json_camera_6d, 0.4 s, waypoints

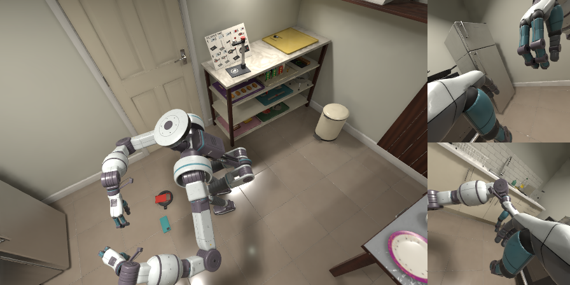R -500 433 1182, 13 73 67, 8 67 -74, 46, tips 21 24 153, 34 90 155, 9 91 155. L -527 611 1130, -21 36 91, 93 36 7, 95, tips 22 0 153, 30 -116 155, 6 -116 154. Base. Camera 1976, -11 -62 -77
{"right": {"position": [-0.500, 0.433, 1.182], "rotation": [0.989, -0.146, -0.031, 0.075, 0.668, -0.740], "gripper": 0.046, "thumb": [0.021, 0.024, 0.153], "index": [0.034, 0.090, 0.155], "middle": [0.009, 0.091, 0.155]}, "left": {"position": [-0.527, 0.611, 1.130], "rotation": [0.306, -0.859, 0.410, 0.929, 0.364, 0.070], "gripper": 0.095, "thumb": [0.022, 0.000, 0.153], "index": [0.030, -0.116, 0.155], "middle": [0.006, -0.116, 0.154]}, "base": [0.000, 0.000, 0.000]}

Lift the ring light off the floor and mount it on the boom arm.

{"right": {"position": [-0.498, 0.445, 1.274], "rotation": [0.990, 0.064, -0.125, -0.140, 0.537, -0.832], "gripper": 0.021, "thumb": [0.023, 0.044, 0.149], "index": [0.033, 0.078, 0.153], "middle": [0.009, 0.079, 0.152]}, "left": {"position": [-0.510, 0.633, 1.230], "rotation": [0.172, -0.883, 0.437, 0.973, 0.221, 0.064], "gripper": 0.087, "thumb": [0.022, -0.005, 0.153], "index": [0.030, -0.113, 0.155], "middle": [0.006, -0.113, 0.154]}, "base": [0.000, 0.000, 0.000]}
